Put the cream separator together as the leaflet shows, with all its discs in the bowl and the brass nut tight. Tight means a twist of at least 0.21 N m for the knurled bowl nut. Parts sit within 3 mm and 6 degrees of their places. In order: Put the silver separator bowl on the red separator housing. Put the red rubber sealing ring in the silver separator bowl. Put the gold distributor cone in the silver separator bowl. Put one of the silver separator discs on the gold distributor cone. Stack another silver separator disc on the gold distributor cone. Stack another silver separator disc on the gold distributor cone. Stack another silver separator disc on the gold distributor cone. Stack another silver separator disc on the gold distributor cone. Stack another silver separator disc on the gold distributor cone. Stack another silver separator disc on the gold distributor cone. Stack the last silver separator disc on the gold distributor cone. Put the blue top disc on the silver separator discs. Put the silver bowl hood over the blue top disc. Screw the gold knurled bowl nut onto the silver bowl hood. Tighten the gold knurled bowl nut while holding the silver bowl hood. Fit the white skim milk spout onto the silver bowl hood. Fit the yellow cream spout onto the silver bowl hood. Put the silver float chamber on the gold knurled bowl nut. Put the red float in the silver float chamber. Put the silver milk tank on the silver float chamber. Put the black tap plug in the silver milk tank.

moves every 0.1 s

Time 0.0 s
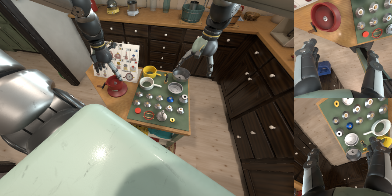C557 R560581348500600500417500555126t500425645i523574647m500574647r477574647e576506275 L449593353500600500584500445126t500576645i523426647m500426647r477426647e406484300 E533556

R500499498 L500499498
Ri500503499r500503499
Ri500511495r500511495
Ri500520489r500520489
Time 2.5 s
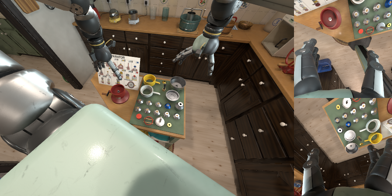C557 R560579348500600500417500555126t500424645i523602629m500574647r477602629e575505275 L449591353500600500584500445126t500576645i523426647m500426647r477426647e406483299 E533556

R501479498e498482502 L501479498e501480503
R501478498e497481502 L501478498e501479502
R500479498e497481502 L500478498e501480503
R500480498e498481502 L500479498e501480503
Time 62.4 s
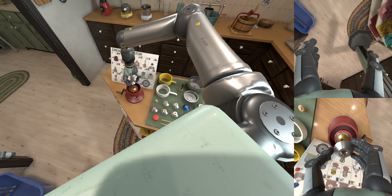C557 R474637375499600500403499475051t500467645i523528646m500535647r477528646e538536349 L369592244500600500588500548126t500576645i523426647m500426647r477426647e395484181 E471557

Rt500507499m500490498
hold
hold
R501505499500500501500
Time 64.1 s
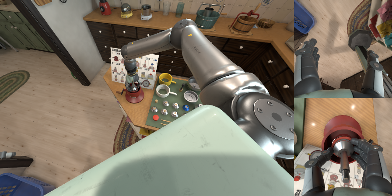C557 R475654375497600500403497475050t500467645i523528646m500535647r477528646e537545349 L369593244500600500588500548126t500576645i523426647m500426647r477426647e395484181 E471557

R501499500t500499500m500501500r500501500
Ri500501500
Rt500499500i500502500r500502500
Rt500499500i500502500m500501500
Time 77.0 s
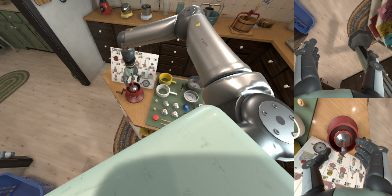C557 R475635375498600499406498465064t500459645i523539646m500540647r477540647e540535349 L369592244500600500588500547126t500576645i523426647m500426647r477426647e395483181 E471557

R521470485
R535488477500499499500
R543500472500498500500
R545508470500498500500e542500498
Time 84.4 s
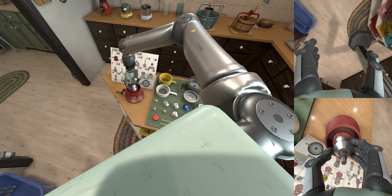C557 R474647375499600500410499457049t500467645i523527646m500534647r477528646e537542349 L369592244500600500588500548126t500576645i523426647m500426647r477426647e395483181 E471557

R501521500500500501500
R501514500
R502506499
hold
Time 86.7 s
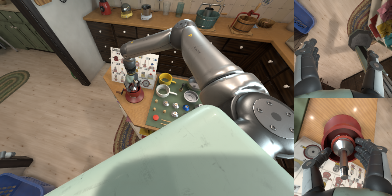C557 R474653375498600500410498457063t500459645i523539647m500540647r477539647e537546349 L369592244500600500588500547126t500576645i523426647m500426647r477426647e395483181 E471557

R501490499
R502480500e500487499
R502469500e502480499
R502461499e505478499
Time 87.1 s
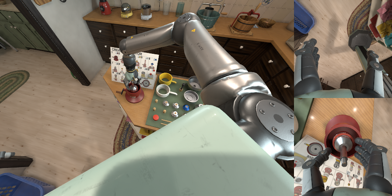C557 R474645375498600500410498457063t500459645i523539647m500540647r477539647e538540349 L369592244500600500588500547126t500576645i523426647m500426647r477426647e395483181 E471557

R504456498e506475498
R509458496
R523471492
R538486487500500499500
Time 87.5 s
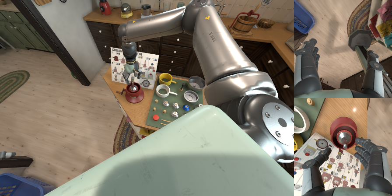C557 R479629373497600500410498457063t500459645i523539647m500540647r477539647e546531349 L369592244500600500588500548126t500576645i523426647m500426647r477426647e395483181 E471557

R548498484
R549504483
R547515483
R543524484499500499500
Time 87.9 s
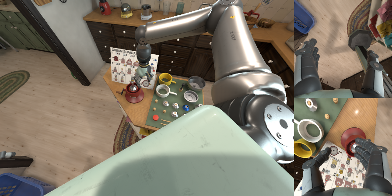C557 R498631366498600501410499457063t500459645i523539647m500540647r477539647e566532348 L369592244500600500588500548126t500576645i523426647m500426647r477426647e395483181 E471557

R540530485e528514496
R538530485e529512494
R539530485
R540530485500500499500
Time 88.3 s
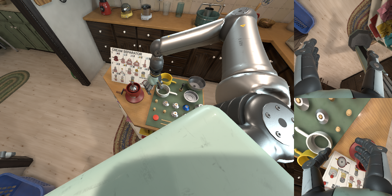C557 R516644360499600500410499456063t500459645i523539647m500540647r477539647e580538345 L369592245500600500588500548126t500576645i523426647m500426647r477426647e395483181 E471557

R540530485e533525489
R540530485e532524487
R538529486e530518486
R534527487e527518484
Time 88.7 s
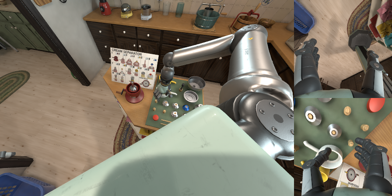C557 R532658354500600500410500457063t500459645i523539647m500540647r477539647e593547339 L369592245500600500588500548126t500576645i523426647m500426647r477426647e394483181 E471557

R528521489e522516486
R519513493
R509507496
R503502498
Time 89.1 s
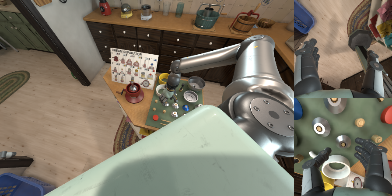C557 R541665351500600500410500457063t500459645i523539647m500540647r477539647e600552335 L369592245500600500588500548126t500576645i523426647m500426647r477426647e394483181 E471557

hold
hold
R500505500
R500512500500500501500
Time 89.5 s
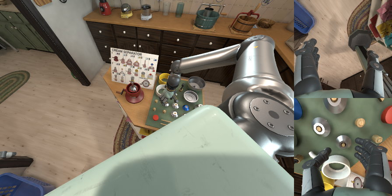C557 R541666351500600500410500457063t500459645i523539647m500540647r477539647e600552335 L369593245500600500588500548126t500576645i523426647m500426647r477426647e394483181 E471557

R500517499
R500520499
R500518499
R500513499
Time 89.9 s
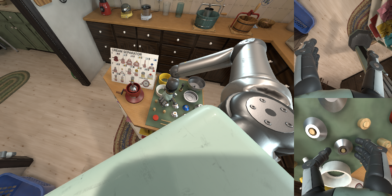C557 R541674351500600500410499457063t500459645i523539647m500540647r477539647e598556336 L369593245500600500588500548126t500576645i523426647m500426647r477426647e394483181 E471557

R501506499
hold
hold
hold
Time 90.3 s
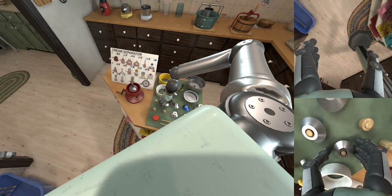C557 R541676351500600500410499457063t500459645i523539647m500540647r477539647e597557337 L369592245500600500588500547126t500576645i523426647m500426647r477426647e394483181 E471557

Rt500502500i500498500m500498500r500498500
Rt500505500i500495500m500495500r500495500
Rm500495500
Rt500505500i500495500m500495500r500495500
Rt500505500i500495500m500495500r500495500
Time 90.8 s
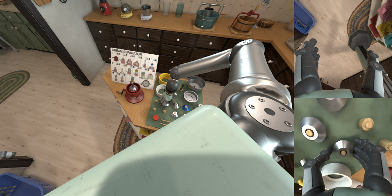C557 R541676351499600500410499457054t500463645i523534647m500535647r477534647e597557336 L369593245500600500588500548126t500576645i523426647m500426647r477426647e394483181 E471557

Rt500502500i500499500m500499500r500499500
Rt500504499i500498499m500498499r500498499
Rt500507499i500497499m500496499r500497499
hold
Rt500507499i500497500m500494500r500496500
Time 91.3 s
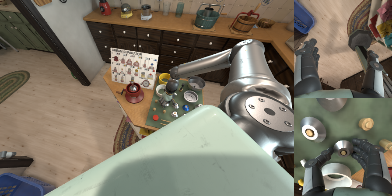C557 R541676351499600500410499457050t500467645i523530646m500534646r477530646e597557336 L369593245500600500588500547126t500576645i523426647m500426647r477426647e394483181 E471557

Rt500507499i500497500m500492499
Ri500497500m500491499r500497500
Rt500507499m500490499
R500498500t500506499m500492499
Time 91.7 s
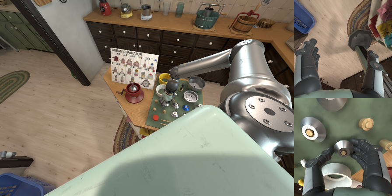C557 R541676351499600500410499457049t500468645i523527646m500534647r477528646e597557336 L369593245500600500588500547126t500576645i523426647m500426647r477426647e394483181 E471557

R500490500t500505499m500493499r500499500
R499480500i500501500m500494499
R494470501t500504499
R486464504
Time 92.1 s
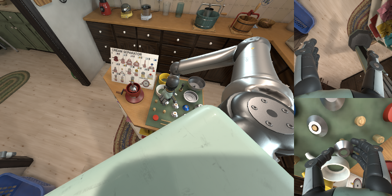C557 R539666352499600500410499457049t500468645i523528646m500535647r477528646e599554335 L369592245500600500588500547126t500576645i523426647m500426647r477426647e394483181 E471557

R474463508t500503499e483484512
R464466512t500504499m500492499
R460467514t500505499i500499500
R459468514t500507499m500492499
